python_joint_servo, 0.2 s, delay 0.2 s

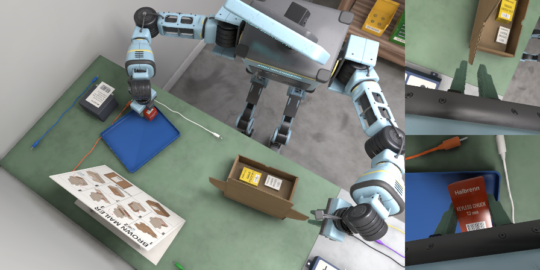R joints 133 80 -106 109 84 -94 132, 425 -493 47, -5 -17 -98, -97 24 1, 50. L joints 129 30 -76 46 107 -105 -66, 643 267 226, -5 -40 -92, -100 -2 6, 20. Torso joints 384. Base. Camera 908 50 1232, -36 -20 -91, -40 92 -5
right.servo_j([2.316, 1.403, -1.856, 1.904, 1.465, -1.647, 2.303])
right.gripper.move(0.050)
left.servo_j([2.248, 0.532, -1.323, 0.797, 1.863, -1.831, -1.151])
left.gripper.move(0.020)
torso.move(0.384)
base.move(0.000, 0.000, 0.000)

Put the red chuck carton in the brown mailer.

right.servo_j([2.474, 1.333, -1.864, 1.925, 1.553, -1.751, 2.234])
right.gripper.move(0.048)
left.servo_j([2.250, 0.531, -1.323, 0.792, 1.863, -1.833, -1.154])
